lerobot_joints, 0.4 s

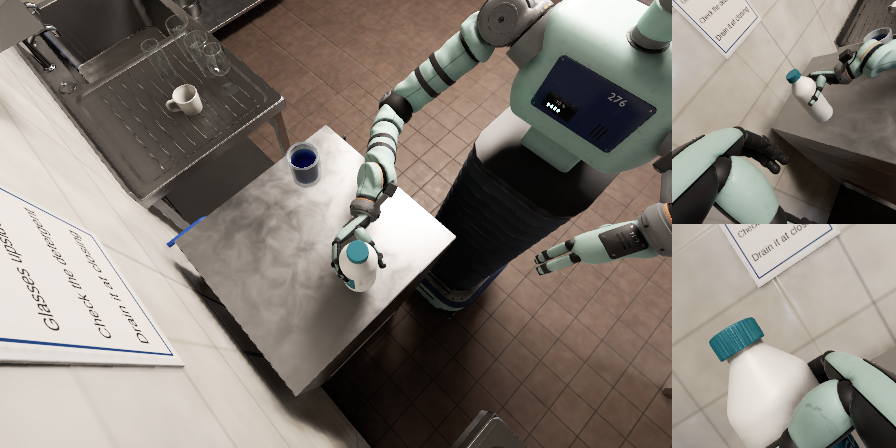R joints 33 28 -24 96 27 -33 111, 605 -88 1226, 45 88 -15, 89 -44 6, 62, tips 15 -9 103, 14 68 106, 2 64 109. L joints 118 78 -87 120 -96 73 -155, 393 136 1376, -10 -4 -99, -90 43 7, 60, tips 13 -3 104, 18 -76 105, 3 -76 105. Torso joints 440. Camera 738 34 1891, -23 -31 -92, -73 68 -4
{"right_j1.pos": 32.9, "right_j2.pos": 27.7, "right_j3.pos": -24.4, "right_j4.pos": 95.8, "right_j5.pos": 26.6, "right_j6.pos": -32.5, "right_j7.pos": 111.1, "right_grip.pos": 77, "right_thumb_x.pos": 15.4, "right_thumb_y.pos": -8.7, "right_thumb_z.pos": 103.0, "right_index_x.pos": 14.0, "right_index_y.pos": 67.7, "right_index_z.pos": 105.6, "right_middle_x.pos": 2.3, "right_middle_y.pos": 63.6, "right_middle_z.pos": 108.5, "left_j1.pos": 117.7, "left_j2.pos": 77.9, "left_j3.pos": -87.4, "left_j4.pos": 120.2, "left_j5.pos": -96.0, "left_j6.pos": 73.4, "left_j7.pos": -155.4, "left_grip.pos": 75, "left_thumb_x.pos": 12.5, "left_thumb_y.pos": -2.8, "left_thumb_z.pos": 104.2, "left_index_x.pos": 17.7, "left_index_y.pos": -75.7, "left_index_z.pos": 105.3, "left_middle_x.pos": 3.1, "left_middle_y.pos": -75.5, "left_middle_z.pos": 104.8, "t1.pos": 440.0}

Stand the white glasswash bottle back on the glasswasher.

{"right_j1.pos": 39.6, "right_j2.pos": 24.2, "right_j3.pos": -21.9, "right_j4.pos": 75.8, "right_j5.pos": 21.4, "right_j6.pos": -21.5, "right_j7.pos": 105.8, "right_grip.pos": 58, "right_thumb_x.pos": 13.6, "right_thumb_y.pos": 24.2, "right_thumb_z.pos": 104.9, "right_index_x.pos": 16.5, "right_index_y.pos": 33.8, "right_index_z.pos": 96.8, "right_middle_x.pos": 3.9, "right_middle_y.pos": 40.3, "right_middle_z.pos": 100.4, "left_j1.pos": 117.7, "left_j2.pos": 78.0, "left_j3.pos": -87.3, "left_j4.pos": 120.3, "left_j5.pos": -96.0, "left_j6.pos": 73.5, "left_j7.pos": -155.3, "left_grip.pos": 76, "left_thumb_x.pos": 12.8, "left_thumb_y.pos": -2.5, "left_thumb_z.pos": 104.1, "left_index_x.pos": 17.6, "left_index_y.pos": -75.8, "left_index_z.pos": 105.3, "left_middle_x.pos": 3.1, "left_middle_y.pos": -75.7, "left_middle_z.pos": 104.9, "t1.pos": 440.1}
